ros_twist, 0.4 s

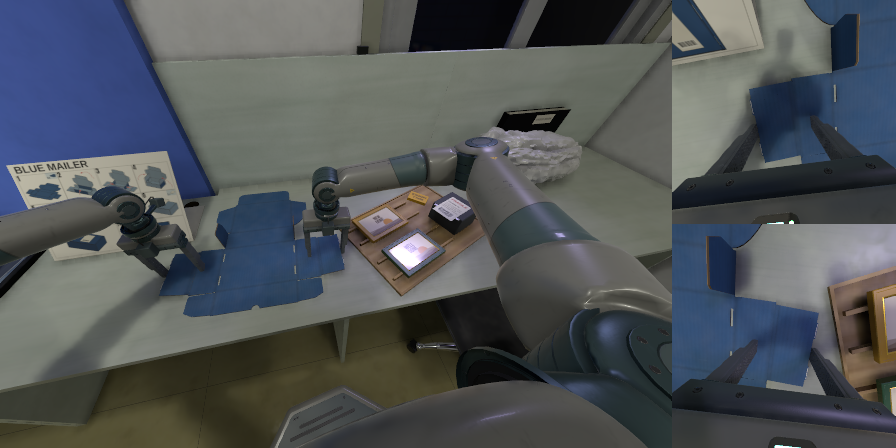R 560 -150 26, 0 4 -100, -19 -98 -4, 97. L 639 280 28, -1 -4 -100, -18 -98 4, 97. Base. Head -20 46. Camera 133 -27 612, 65 -24 -72, -34 -94 0

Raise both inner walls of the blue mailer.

right_twist: {linear: {x: 0.005, y: 0.036, z: 0.092}, angular: {x: 0.36, y: -0.08, z: 0.00}}
right_gripper: {position: 0.096}
left_twist: {linear: {x: -0.007, y: -0.036, z: 0.091}, angular: {x: -0.36, y: 0.07, z: 0.00}}
left_gripper: {position: 0.096}
cmd_vel: {linear: {x: 0.000, y: 0.000}, angular: {z: 0.000}}
head: {pan: 0.00, tilt: 0.00}
